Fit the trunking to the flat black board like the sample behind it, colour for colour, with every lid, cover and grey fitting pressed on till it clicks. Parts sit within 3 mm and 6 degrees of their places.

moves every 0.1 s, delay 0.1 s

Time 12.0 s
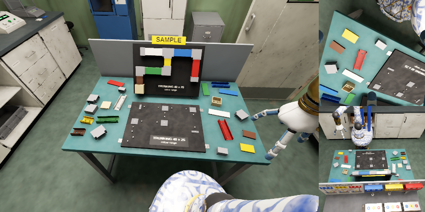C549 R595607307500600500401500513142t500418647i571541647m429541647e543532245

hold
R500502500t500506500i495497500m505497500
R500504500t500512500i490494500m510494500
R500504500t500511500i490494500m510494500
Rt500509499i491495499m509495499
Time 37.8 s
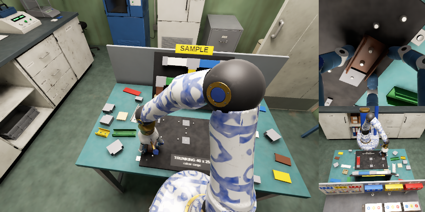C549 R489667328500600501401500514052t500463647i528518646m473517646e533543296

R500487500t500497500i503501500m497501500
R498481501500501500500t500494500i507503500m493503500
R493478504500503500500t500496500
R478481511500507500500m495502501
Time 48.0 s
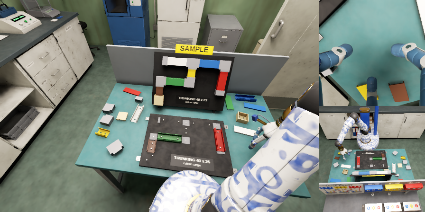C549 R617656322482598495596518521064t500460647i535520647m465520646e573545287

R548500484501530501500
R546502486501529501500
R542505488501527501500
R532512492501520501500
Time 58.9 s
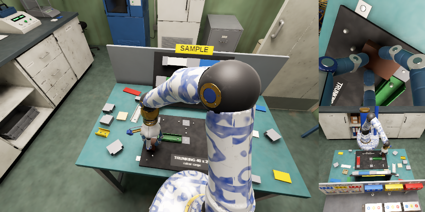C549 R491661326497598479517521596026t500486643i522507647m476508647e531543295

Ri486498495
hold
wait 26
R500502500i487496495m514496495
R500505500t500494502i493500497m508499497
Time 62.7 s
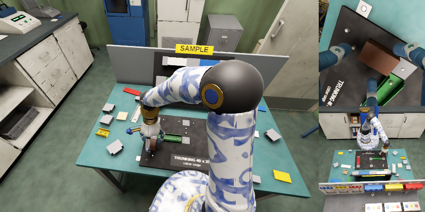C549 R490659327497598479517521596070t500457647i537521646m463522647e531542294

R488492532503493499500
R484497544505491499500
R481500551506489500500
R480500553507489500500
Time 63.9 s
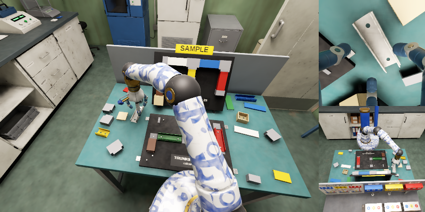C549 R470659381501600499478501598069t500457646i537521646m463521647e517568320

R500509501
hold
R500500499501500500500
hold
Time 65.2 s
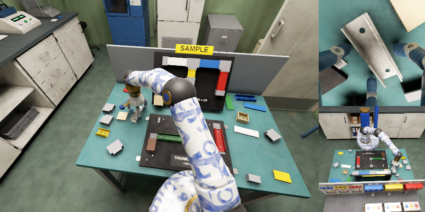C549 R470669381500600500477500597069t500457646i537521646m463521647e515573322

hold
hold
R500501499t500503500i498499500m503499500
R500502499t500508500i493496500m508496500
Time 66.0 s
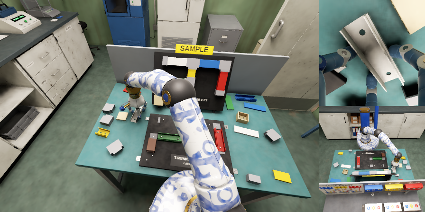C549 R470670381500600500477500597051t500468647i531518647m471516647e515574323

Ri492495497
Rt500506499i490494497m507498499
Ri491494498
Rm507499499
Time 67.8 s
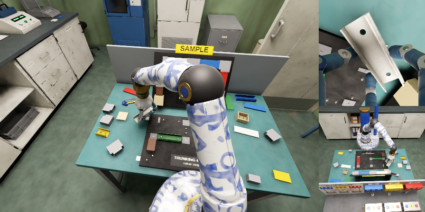C549 R484655366500600501531499595049t500469646i531518647m473513646e524552306

R542500495499531499500
R542500497500531500500
R543502499500531500500
R541505501500530499500
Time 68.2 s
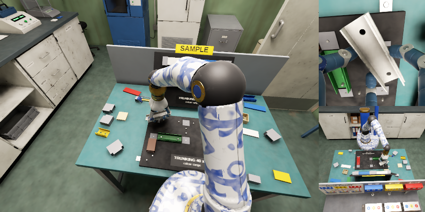C549 R502655363500600501571499570049t500469646i531518647m474514646e530546300

R532512503500524499500
R522517502500516499500
R512518501500508500500
R504515500500503500500
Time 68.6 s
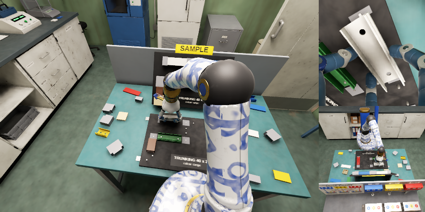C549 R516660364501600500592499540049t500469646i531518647m474514646e532546301

R500508500
Ri491494498m506501499
R500500500
hold
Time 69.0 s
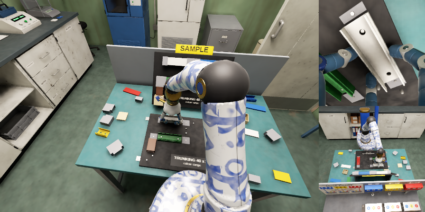C549 R517664364501600500593499537049t500469646i532518647m474514646e532548303

Ri490495497m505498498
R500501499500500501500
R500503499501500502500
R500504500
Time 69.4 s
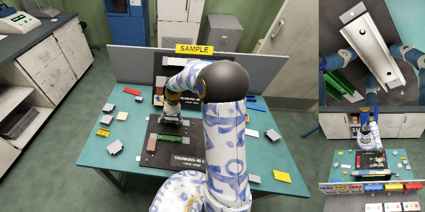C549 R517664364501600500593499537048t500469646i531518647m474513646e532548303

R500504500
R500505500
R500505500
R500505500
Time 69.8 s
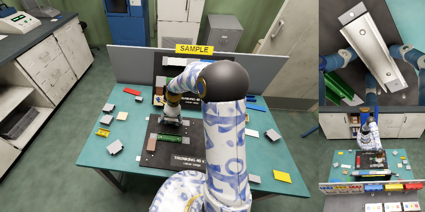C549 R517666364500600501593500537048t500469646i531518647m474513645e532548304

R500504500
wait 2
Rt500503499i493496498m504500499
Rt500501500i498499500m502500500
R500499500t500499500i501500500m499500500
R500497500t500498500i501501500m499501500
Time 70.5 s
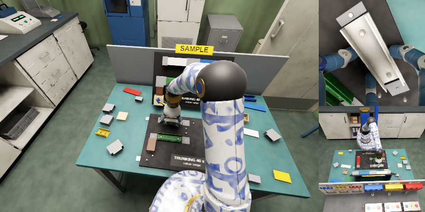C549 R517668364500600501593500537049t500469646i532518647m473513646e532549305

R500492500t500498500i501501500m498501500
R501487500t500497500i502501500m498502500
R503481500t500494500i504502500m494504500
R508477500500498500500t500488500i509505499m489508500
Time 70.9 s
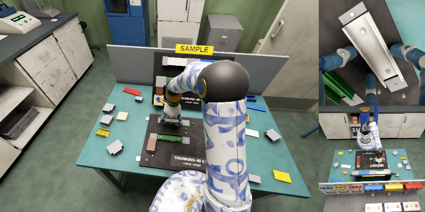C549 R517665364500600501593500537053t500466646i533519647m472514646e532548303

R524480502499494500500i507504500m490507501
R541487504499491500500i503502500
R552494505499489500500m497503500
R557499504499488499500
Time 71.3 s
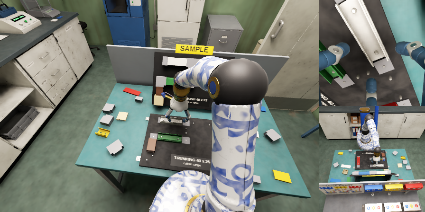C549 R527657365499600501589500545075t500455646i541523647m461521647e538545299

R558500505500488499500
R559500505500487500500
R558500505500487500500
R558500505500487499500
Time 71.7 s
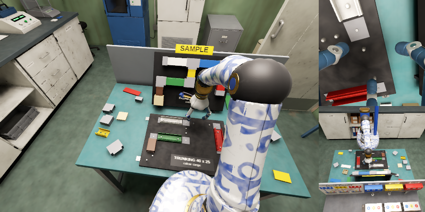C549 R552656367499600501579500561076t500454646i540523647m460523646e548545300

R557500505499488499500e528508505
R558500505499488499500
R558500505500487500500
R557500505500487500500
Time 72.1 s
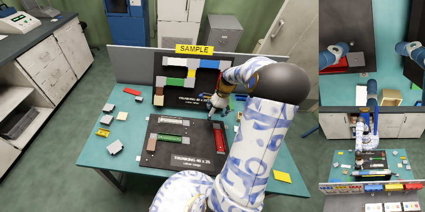C549 R578656369499600500566501575076t500454646i540523647m460523646e560549303

R557500505500488499500
R557500505500488499500
R552499504500488499500
R546500504500490499500
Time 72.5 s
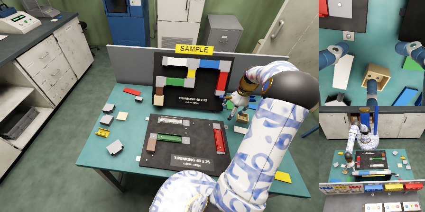C549 R603656371499600500551501586076t500454646i540523647m460523646e573556306

R538503503500492499500
R531506502500493499500
R518509502501496499500
R507511501
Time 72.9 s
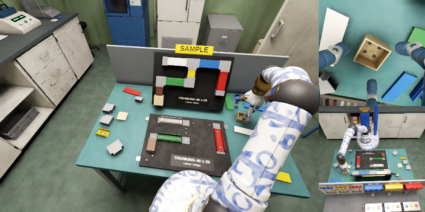C549 R620658373500600499539501592076t500454646i540523647m460523646e582564308

R501507501
R500502500500500500500
hold
R500500500
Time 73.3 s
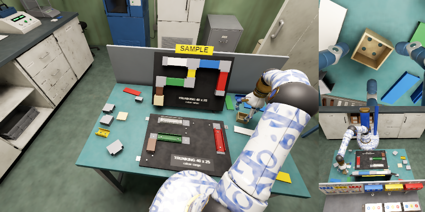C549 R622661373500600500538500593076t500454646i540523647m460523646e583566309

hold
R500504501
R500507501
R500509501
R499510500
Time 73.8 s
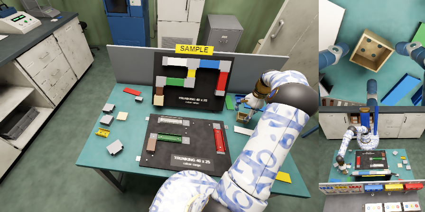C549 R622663373500600500538500593076t500454646i540523647m460523646e584567309

R500509500
R500506500
R500503500
hold
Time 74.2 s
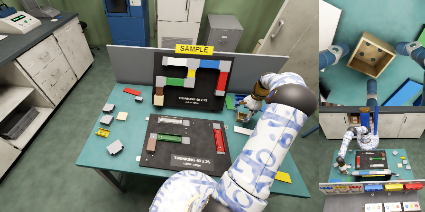C549 R622666373500600500538500593076t500454646i540523647m460523646e584568310

hold
R500502500t500502501i498498500m502499501
R500503500t500508501i493496500m507496501
Rt500512500i489494500m510494500
Rt500512500i489494500m511494500
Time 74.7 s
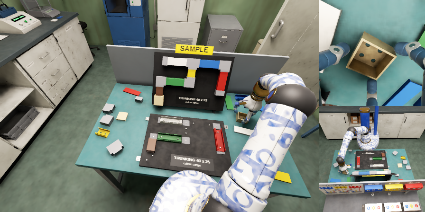C549 R622667373500600500538500593071t500457647i538522647m462522647e584569311

Rt500502499i497498499m503498499
Rt500504498i493496497m508496497
Rt500508497i488493496m512493496
Ri488494497m511494497
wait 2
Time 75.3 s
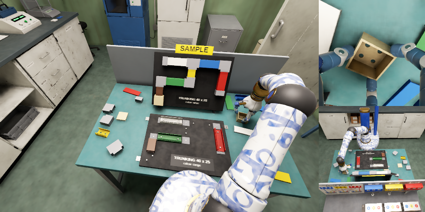C549 R622667373500600500538500593060t500463646i534519646m466519646e584569311

hold
R500491499
R499481499
R493472496
R485468493500499500500
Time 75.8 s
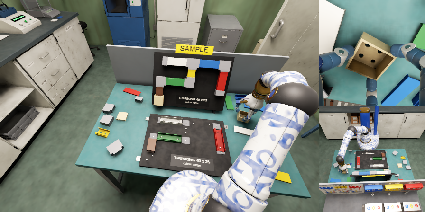C549 R622662373500600500538500593060t500463646i534519646m466519646e584567310

R470473487500498500500
R457481481500498500500
R450489477499498500500
R447495476499497500500
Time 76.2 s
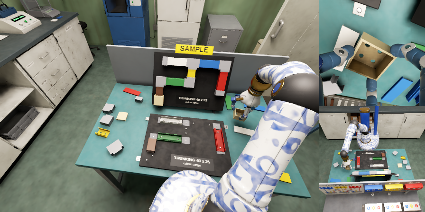C549 R607652367501600501535499594060t500463646i534519646m466519646e575555302

R447499477499497501500
R447500477499497501500
R447500476500497501500
R447500476500497501500
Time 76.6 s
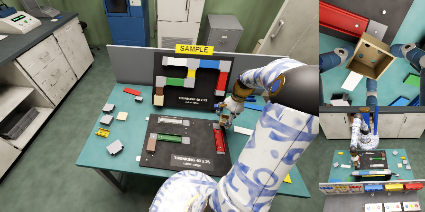C549 R584651356501600500531499595060t500463646i534519646m466519646e563544293

R447500476499497500500i489495497m511495497
R447500477499498500500
R447500477499498501500
R447500477499497501500
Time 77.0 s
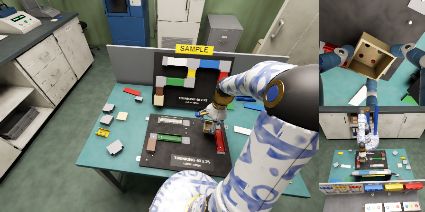C549 R561651346502600500527499596060t500463646i534519646m466519646e553538284

R447500477499497501500
R446500476500497501500
R446500476500497501500
R447500477499497501500
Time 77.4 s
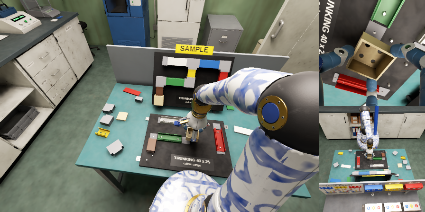C549 R538651335502600501523499597060t500463646i534519646m466519646e545534275

R446500478499497501500
R446500477
R446499477500498501500
R447499477500497501500
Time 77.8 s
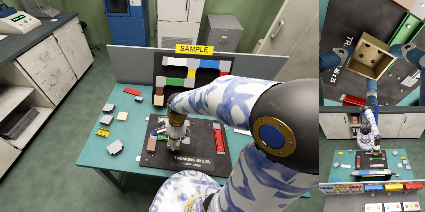C549 R515651325502600500520500598060t500463646i534519646m466519646e539533271

R451500479499497501500
R456501482499498501500t500507498m512496497
R464505485500498501500
R472508488
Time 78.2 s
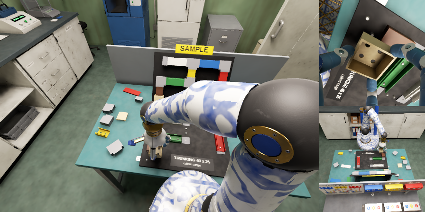C549 R495652316502600500516500599060t500463646i534519646m467519646e535534271

R484511494
R494513498
R499509500
Ri487495497
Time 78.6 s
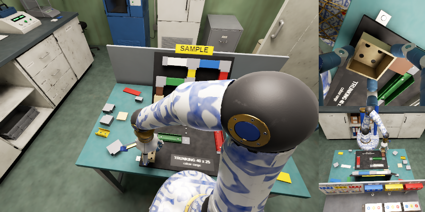C549 R489657313502600500515500599060t500464646i534519646m467520646e532535277

hold
hold
R500501499
R501503499
R501504499
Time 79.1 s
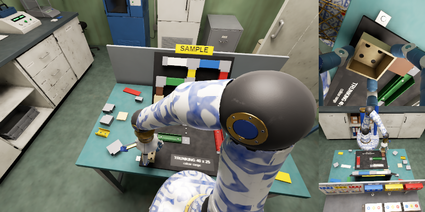C549 R489657313501600500515500599060t500464646i534519646m467520646e532535277

R500505500
R500508500
R500511500e499505513
R500511501
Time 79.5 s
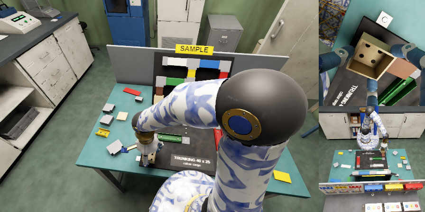C549 R489660313501600500515500599060t500464646i534519646m467520646e531536280

R500509501
R500507500
R500505500
R500502500
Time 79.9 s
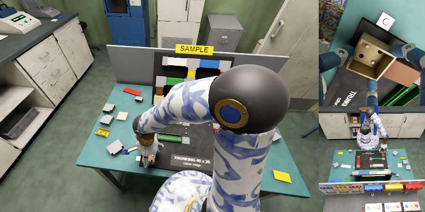C549 R489664313501600500515500599060t500464646i534519646m467520646e531538284

R500501500
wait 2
Rt500503500i494498499m506497499
R500500500t500499500i499500500m500500501
R500499500i501500500m499500500
R500498500t500499500i501501500m499501500
R500493500t500498500i502501500m499501500
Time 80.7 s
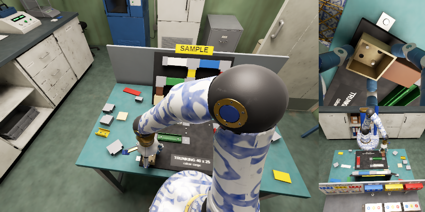C549 R489664313501600500515500599063t500462646i535520646m465520647e531538284

R499488500t500497500i502502500m498502500
R495484503t500497500i503502500m497502500
R489483507500501500500t500496500i502501500m498501500
R477488514500502500500
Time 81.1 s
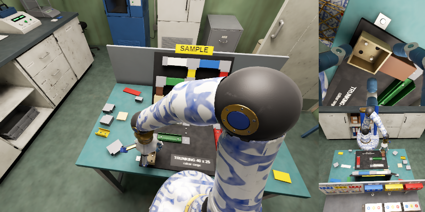C549 R488658314501600500515500599069t500459646i537522646m463522647e532537281

R465495520500502500500
R457499525500503500500
R454500527500503500500
R453500527501503500500
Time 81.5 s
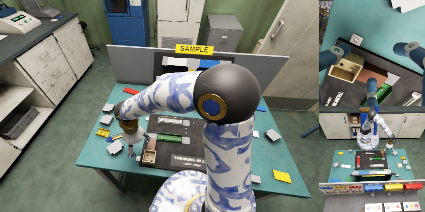C549 R472656323502600499519500598071t500457646i538522646m462522647e526541289

R453500527501503501500
R452500527501503501500
R453500528501503501500
R453500527
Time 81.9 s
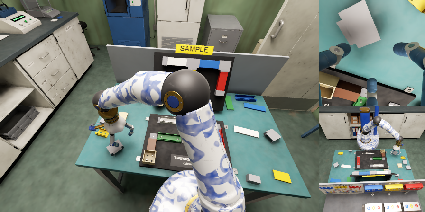C549 R451656335502600499524501597071t500457646i538522646m462522647e514551301

R454500526501502501500
R458501523501503502500
R463502520
R471505517502501501500
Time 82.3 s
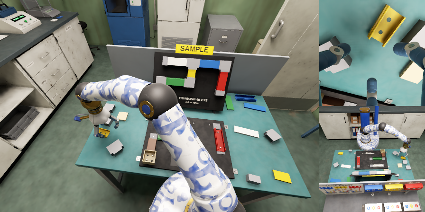C549 R432657346501600499527501596071t500457646i538522646m462522647e500566308

R478510513502501501500
R487512507501501501500
R496512502
R500508500
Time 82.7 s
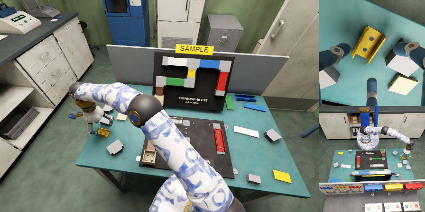C549 R424661351501600499529500596071t500457646i538522646m462522647e492577310

hold
R500500500
hold
R500500500m501500500
R500504500t500503500i495497499m505497499
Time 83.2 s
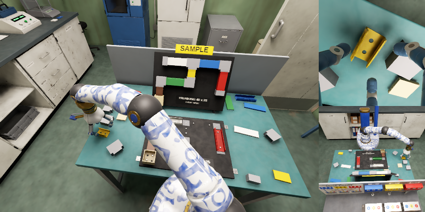C549 R424662351500600500529500596071t500457646i538522646m462522647e492578310

R500508499t500501500i499500500m501499500
R500513499t500503500i496498500m504497499
R500515500t500499500i501501500m498501500
R500513500i501501500
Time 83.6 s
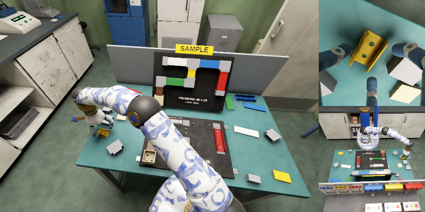C549 R424667351500600500529500596065t500459646i535520646m465520646e491579311

R500508500
R500503500
hold
hold
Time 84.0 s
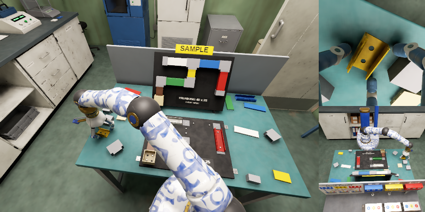C549 R424670351500600500529500596069t500458646i536521646m463521646e491581311

R500501500t500502500i498499500m502499500
R500502500t500508500i493496500m507496500
Rt500511500i490494500m510494500
Rt500511500i490494500m510494500
Rt500501500i499499500m502499500
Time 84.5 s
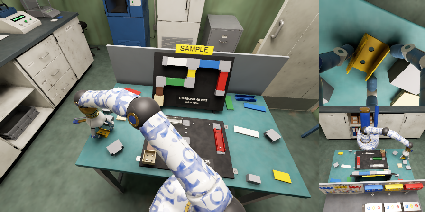C549 R424671351500600500529500596056t500464646i531518646m468518646e490581311

Rt500504498i497497498m504497498
Ri497496498
Rt500508498i494495498m506495498
Ri495495499m504495499
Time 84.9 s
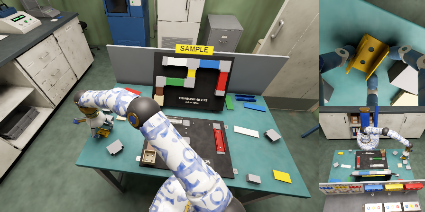C549 R424671351500600500529500596051t500465646i528517646m472517646e490581311

Rm502496500
Rt500507499i497494499
hold
R500498500
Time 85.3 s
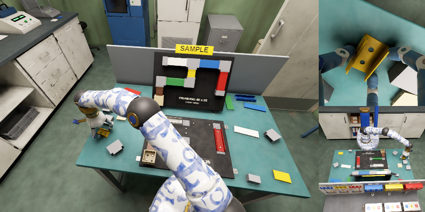C549 R424671351500600500529500596049t500465646i527517646m474516646e490581311

R500490500i498493499m501495499e504497501
R502481500
R511472500500503500500
R522467499500507500500m500496500
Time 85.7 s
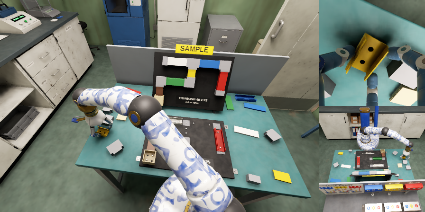C549 R425666351500600500529500596049t500464647i528516646m474516646e492579311

R539473500500513500500
R553483500500519500500
R561492500499521499500
R563497500499522499500
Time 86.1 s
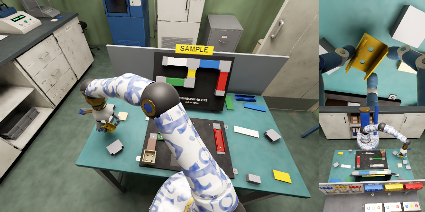C549 R440655351499600501546500589050t500464647i528516646m474516646e504563308

R562500500499522499500
R563500499499522499500
R562500499499522500500e531480487
R563500500500522500500e530482487
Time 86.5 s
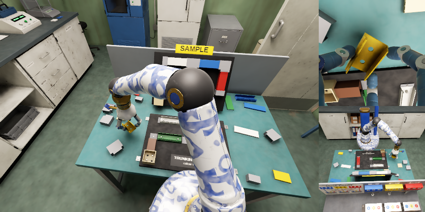C549 R467655350500600500572500569050t500464647i528516646m474516646e518551302

R563500500499522499500
R562499499499522499500
R561499499499521499500
R562500499499521499500
